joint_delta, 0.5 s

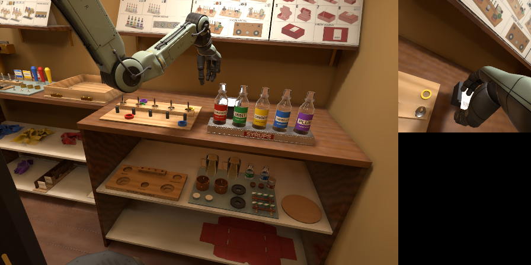R joints -1 21 99 8 -81 -11, 698 58 197, 4 1 -100, 97 23 4, 52, tips 19 21 149, 31 92 150, 8 92 150, -13 48 79. Torso joints 787. Base. Camera -76 -617 439, 66 60 -45, 69 -72 4

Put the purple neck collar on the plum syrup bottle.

R359464495393545653501t500500500i500500500m500500500r500500500 B500500500
